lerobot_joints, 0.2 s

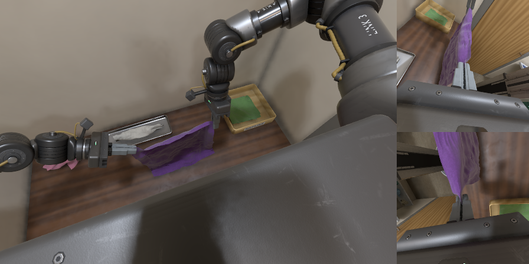R joints 94 29 -117 115 -63 11 85, 387 -186 268, -30 8 -95, 95 0 -30, 2. L joints 69 52 -107 114 -19 20 -114, 386 113 277, -15 -88 -46, -95 0 30, 2. Torso joints 943. Base. Camera 110 -21 819, 43 -16 -89, -34 -94 0
{"right_j1.pos": 94.4, "right_j2.pos": 28.6, "right_j3.pos": -117.0, "right_j4.pos": 115.1, "right_j5.pos": -62.6, "right_j6.pos": 11.0, "right_j7.pos": 85.0, "right_grip.pos": 2, "left_j1.pos": 69.4, "left_j2.pos": 51.5, "left_j3.pos": -106.8, "left_j4.pos": 113.5, "left_j5.pos": -18.6, "left_j6.pos": 20.0, "left_j7.pos": -113.6, "left_grip.pos": 2, "t1.pos": 943.5, "forward.pos": 0.0, "left.pos": 0.0, "turn_left.pos": 0.0}

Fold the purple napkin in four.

{"right_j1.pos": 93.1, "right_j2.pos": 27.6, "right_j3.pos": -117.7, "right_j4.pos": 110.4, "right_j5.pos": -62.3, "right_j6.pos": 11.3, "right_j7.pos": 81.6, "right_grip.pos": 3, "left_j1.pos": 68.6, "left_j2.pos": 49.7, "left_j3.pos": -106.7, "left_j4.pos": 108.8, "left_j5.pos": -18.3, "left_j6.pos": 22.6, "left_j7.pos": -115.0, "left_grip.pos": 3, "t1.pos": 943.7, "forward.pos": 0.0, "left.pos": 0.0, "turn_left.pos": 0.0}
